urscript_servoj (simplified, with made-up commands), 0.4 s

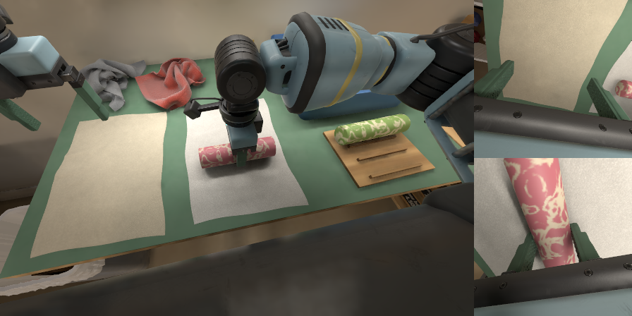R joints 123 26 -89 111 90 -91 -4, 450 -69 29, 0 0 -100, 100 -1 0, 50. L joints 144 47 -95 103 105 -97 56, 508 240 152, 0 0 -100, 0 -100 0, 110. Torso joints 301. Base. Head -12 58. Camera 214 -14 387, 52 -11 -85, -21 -98 0
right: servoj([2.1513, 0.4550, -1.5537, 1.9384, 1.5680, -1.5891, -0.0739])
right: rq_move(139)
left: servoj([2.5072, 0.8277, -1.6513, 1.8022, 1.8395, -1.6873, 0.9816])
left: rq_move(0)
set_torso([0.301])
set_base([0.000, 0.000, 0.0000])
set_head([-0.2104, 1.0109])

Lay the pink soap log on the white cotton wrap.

right: servoj([2.1431, 0.4548, -1.5581, 1.9394, 1.5585, -1.5838, -0.0726])
right: rq_move(153)
left: servoj([2.5067, 0.8273, -1.6515, 1.8011, 1.8392, -1.6871, 0.9807])
set_base([0.000, 0.000, -0.0002])
set_head([-0.2094, 1.0095])
